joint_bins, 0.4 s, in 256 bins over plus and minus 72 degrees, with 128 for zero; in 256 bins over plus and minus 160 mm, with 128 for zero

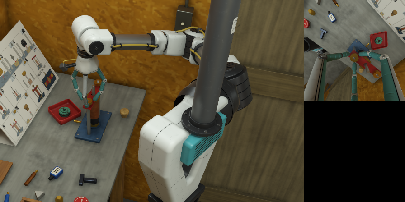R joints 64 45 -66 115 75 -102 116, 531 -183 1006, 0 0 -100, 62 -79 0, 37, tips 0 -25 199, 20 13 199, -22 13 199. Torso joints 467. Base. Camera -365 636 2078, 45 -60 -66, -76 -65 8

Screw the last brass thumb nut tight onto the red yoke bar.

133 130 122 128 130 132 50 57 128 128 128 129 128 129 129 128 128 128 128 128 128
